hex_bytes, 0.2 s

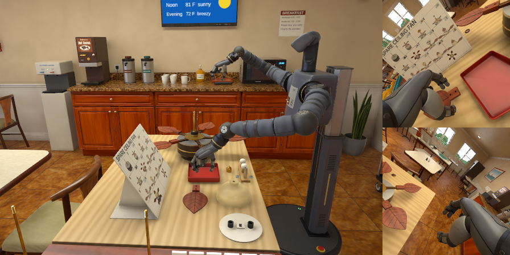R 182 259 1846, -18 98 1, -98 -18 7, 44, tips 15 17 124, 24 76 126, 6 77 126, -10 41 66, -22 39 60. L 53 575 1106, 1 100 0, 100 -1 -6, 49, tips 15 -15 125, 24 -79 125, 6 -79 126, -10 -40 66, -22 -39 60. Base. Camera 1437, 0 32 95, 100 1 0

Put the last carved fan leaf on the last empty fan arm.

80080080080080080089F8008008008008008008008008008008008008008008007606C792D8008008007B7800800800800800800800800800800800800800800800800800800
